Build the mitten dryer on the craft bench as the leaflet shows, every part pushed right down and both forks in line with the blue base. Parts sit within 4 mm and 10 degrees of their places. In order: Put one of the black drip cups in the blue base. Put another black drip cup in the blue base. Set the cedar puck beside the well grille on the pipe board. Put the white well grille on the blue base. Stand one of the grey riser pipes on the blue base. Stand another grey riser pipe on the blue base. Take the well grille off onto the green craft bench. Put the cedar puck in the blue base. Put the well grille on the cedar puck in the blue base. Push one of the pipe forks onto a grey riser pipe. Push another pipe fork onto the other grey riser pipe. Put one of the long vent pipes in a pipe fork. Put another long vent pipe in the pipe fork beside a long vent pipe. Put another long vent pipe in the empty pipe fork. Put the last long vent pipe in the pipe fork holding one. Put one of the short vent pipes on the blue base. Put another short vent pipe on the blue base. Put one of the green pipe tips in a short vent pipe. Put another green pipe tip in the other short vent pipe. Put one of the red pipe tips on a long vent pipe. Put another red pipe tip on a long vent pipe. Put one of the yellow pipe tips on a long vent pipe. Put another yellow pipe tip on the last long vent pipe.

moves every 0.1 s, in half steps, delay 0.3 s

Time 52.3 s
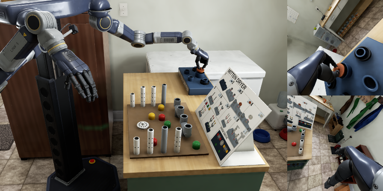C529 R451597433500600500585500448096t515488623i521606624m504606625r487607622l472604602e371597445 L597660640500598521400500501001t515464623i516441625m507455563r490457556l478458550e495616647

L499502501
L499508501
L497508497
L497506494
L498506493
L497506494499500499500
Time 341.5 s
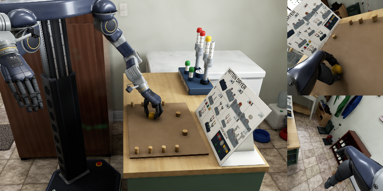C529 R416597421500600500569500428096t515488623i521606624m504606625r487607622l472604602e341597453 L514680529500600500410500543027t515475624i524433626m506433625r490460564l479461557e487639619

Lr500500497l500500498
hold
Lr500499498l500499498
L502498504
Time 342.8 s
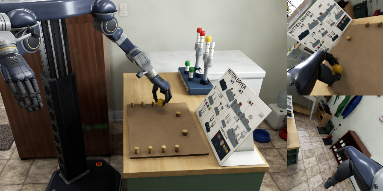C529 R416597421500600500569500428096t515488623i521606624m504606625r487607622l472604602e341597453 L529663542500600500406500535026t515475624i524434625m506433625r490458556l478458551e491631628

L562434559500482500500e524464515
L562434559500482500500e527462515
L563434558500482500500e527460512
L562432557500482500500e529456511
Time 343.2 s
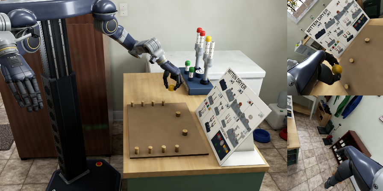C529 R416597421500600500569500428096t515488623i521606624m504606625r487607622l472604602e341597453 L544648554500600500403500524026t515475624i524434625m506434625r490458556l478458551e496624632

L563432558501482499500e527454512
L562434559501480499500e526454511
L562434559500480500500e526454505
L562434557500482500500e527454501
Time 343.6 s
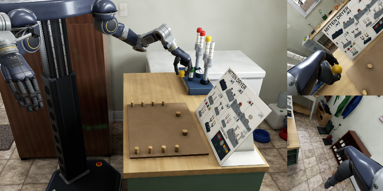C529 R416597421500600500569500428096t515488623i521606624m504606625r487607622l472604602e341597453 L556635565499600500401499512026t515475624i524434625m506434625r490458556l478458551e500617634

L562434557501484499500e526450502
L562432559500484497500e524446501
L562432559500484497500e523444500
L561434558500484500500
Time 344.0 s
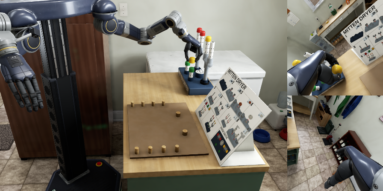C529 R416597421500600500569500428096t515488623i521606624m504606625r487607622l472604602e341597453 L572619579499600500400499496026t515475624i524434625m506434625r490458556l478458551e507604635

L561434558500484500500
L561434555500486497500
L558438553500490497500
L548452546501492499500
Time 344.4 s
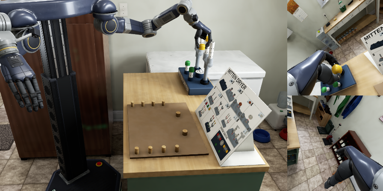C529 R416597421500600500569500428096t515488623i521606624m504606625r487607622l472604602e341597453 L586604592499600500401499484026t515475624i524434625m506434625r490458556l478458551e512592634

L535468536501494499500e511464488
L522488524501496499500e504478496
L512504514e501496499
L504512507
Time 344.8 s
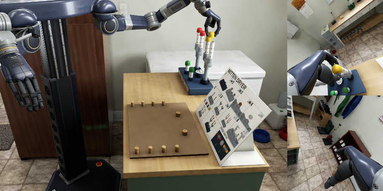C529 R416597421500600500569500428096t515488623i521606624m504606625r487607622l472604602e341597453 L599593602499600500403499476026t515475624i524434625m506434625r490458556l478458551e516582631

L499510504
hold
hold
L497498500
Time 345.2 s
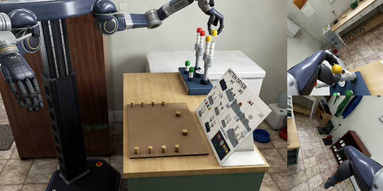C529 R416597421500600500569500428096t515488623i521606624m504606625r487607622l472604602e341597453 L601594605500600500403500475026t515475624i524434625m506434625r490458556l478458551e516582631

hold
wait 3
L496498499
hold
hold
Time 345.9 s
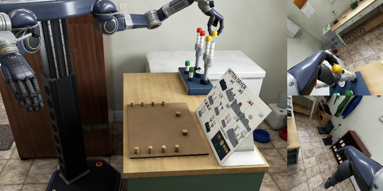C529 R416597421500600500569500428096t515488623i521606624m504606625r487607622l472604602e341597453 L601594605500600500403500475026t515475624i524434625m506434625r490458556l478458551e516582631

hold
L496512502
L494528500
L496534499
L496532499
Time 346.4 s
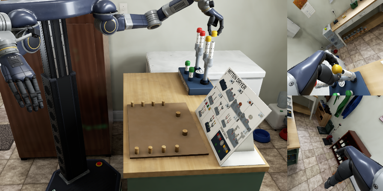C529 R416597421500600500569500428096t515488623i521606624m504606625r487607622l472604602e341597453 L601594605500600500403500475026t515475624i524434625m506434625r490458556l478458551e516583631

L497528500
L499524501499500499500
L496522502496500496500
L494522503491500495500
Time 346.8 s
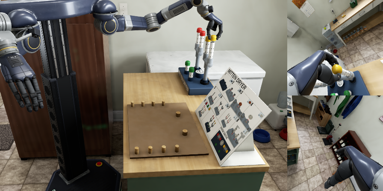C529 R416597421500600500569500428096t515488623i521606624m504606625r487607622l472604602e341597453 L601602604500600500403500475026t515475624i524434625m506434625r490458556l478458551e514588632

L496512504
hold
hold
hold
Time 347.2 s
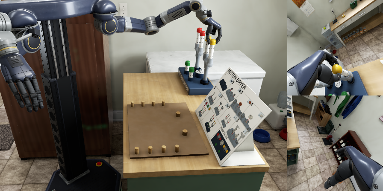C529 R416597421500600500569500428096t515488623i521606624m504606625r487607622l472604602e341597453 L601607605503600496403502475026t515475624i524434625m506434625r490458556l478458551e512593633

Lt500492499i499504499m500503499
L497496500t501500500i500501500m500501500
L497494500t500501500i500499500m500498500
L496490502t500502500i500497500m500497500
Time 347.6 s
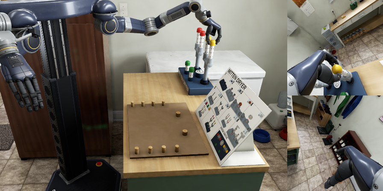C529 R416597421500600500569500428096t515488623i521606624m504606625r487607622l472604602e341597453 L601607605503600496403502475027t515475624i524433626m506433625r490458556l478458551e512593633

L496474502t500503500i500496500m500496500
L497452500t500507500i500491500m500492500r500501502l500501501e508466497
L487430493t500506500m500493500r500503503l501503503e508456497
L471426486i499495500r500501506l500501504e508456497
